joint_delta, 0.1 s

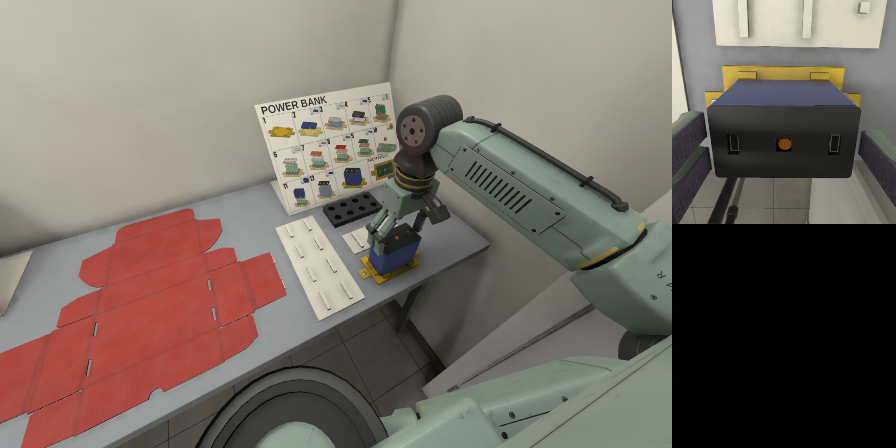R joints 108 102 -70 119 110 -100 9, 498 -284 97, 1 0 -100, 10 -100 0, 103. Torso joints 559. Base. Head -22 46. Camera 231 -31 490, 64 -26 -72, -38 -93 0

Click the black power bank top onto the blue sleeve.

R499504508495507494499509 B500500500 E501500
